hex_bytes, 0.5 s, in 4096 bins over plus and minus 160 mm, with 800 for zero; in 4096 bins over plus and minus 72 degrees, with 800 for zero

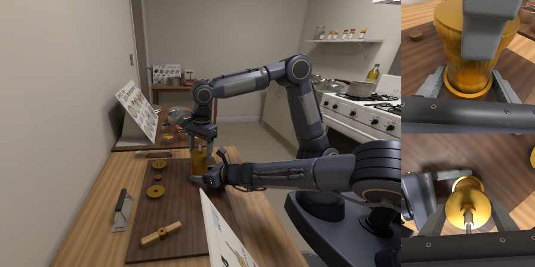R 7 363 600, 0 100 0, -77 0 63, 69. L 10 455 598, -69 43 59, 65 0 76, 73. Base. Camera 1323, 1 43 90, 100 -2 0

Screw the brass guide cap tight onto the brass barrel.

80080180E80080089B3B78008008008008008006BF800800800
